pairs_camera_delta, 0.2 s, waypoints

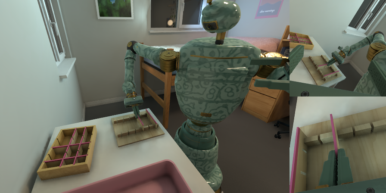R -42 117 810, 30 86 -41, -94 17 -31, 3. L 329 -74 394, -89 -12 44, 40 -64 65, 110. Base. Camera 520, -1 -90 -44

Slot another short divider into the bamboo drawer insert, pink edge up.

R: position x=-2 y=-26 z=-13 rotation rx=+0.0 ry=+0.5 rz=+0.2 grip=-3 | L: position x=+0 y=+0 z=+0 | base forward=+0 left=+0 turn_left=+0.0
